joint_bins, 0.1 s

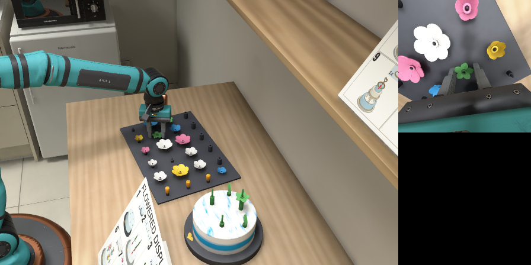R joints -27 6 108 0 66 -55, 619 289 25, 0 0 -100, -99 13 0, 38. Camera 670 -948 982, 7 79 -61, 100 -8 1

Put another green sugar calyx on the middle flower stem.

128 127 126 128 131 128 85
